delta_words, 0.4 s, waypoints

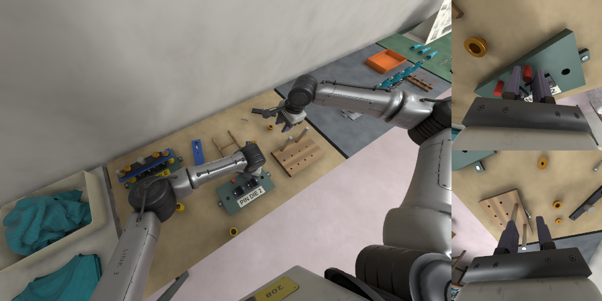R 239 505 383, 0 100 0, -41 0 91, 34. L 92 646 220, 0 100 -1, 97 0 -25, 25. Base. Head -24 62. Camera 700, 0 89 46, 100 0 0

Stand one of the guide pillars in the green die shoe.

R right 4 near 2 open 1 L up 7 tipaway 0 B500500500
